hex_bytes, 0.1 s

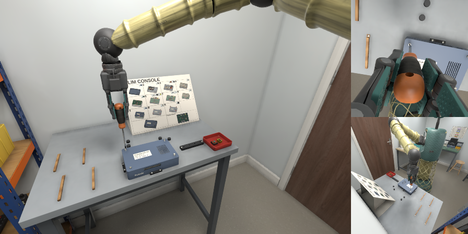R -206 249 548, 1 100 -2, 94 0 33, 30. Base. Camera 472, 0 44 90, 100 -1 0

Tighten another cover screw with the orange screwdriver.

8008008007F07F358DCE9800800800
